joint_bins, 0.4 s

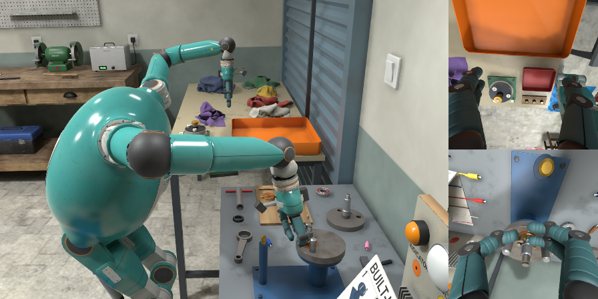R joints 122 98 -102 108 -88 70 116, 514 -411 143, 21 -9 -97, -16 98 -13, 13, tips 0 -15 129, 12 14 130, -12 15 131. L joints 125 122 -87 109 -72 100 -75, 362 499 252, 1 -1 -100, 0 -100 1, 126, tips 0 75 145, 12 -74 147, -12 -74 147. Torso joints 396. Base. Camera 344 -1220 726, 0 92 -38, 100 -1 -2

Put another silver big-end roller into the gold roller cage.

129 130 130 128 129 130 125 26 128 128 128 128 128 128 128 128 128 128 128 128 128 128 128 128 255 128 128 128 128 128 128 128 128 128 128 128 128 128
